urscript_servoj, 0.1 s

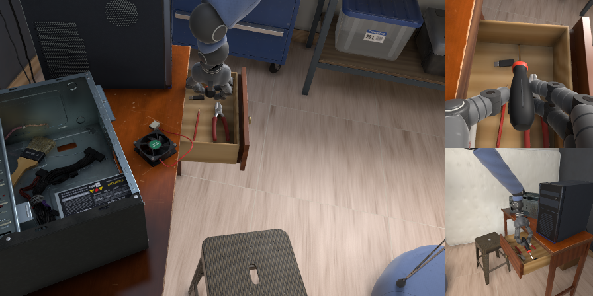R joints 83 75 -124 78 -67 -15 -49, 473 -923 656, -26 -38 -89, -82 57 0, 25, tips 0 -23 175, 15 24 176, -15 26 179. Torso joints 691. Camera 1034 -144 1470, -42 -51 -75, -82 56 8
servoj([1.4513, 1.3168, -2.1656, 1.3581, -1.1710, -0.2630, -0.8530])
rq_move(213)
set_thumb([0.000, -0.023, 0.175])
set_index([0.015, 0.024, 0.176])
set_middle([-0.015, 0.026, 0.179])
set_torso([0.691])

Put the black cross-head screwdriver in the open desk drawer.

servoj([1.3878, 1.3521, -2.0973, 1.3544, -1.0776, -0.1994, -0.9042])
rq_move(237)
set_thumb([0.000, -0.015, 0.173])
set_index([0.015, 0.019, 0.176])
set_middle([-0.015, 0.017, 0.176])
set_torso([0.690])
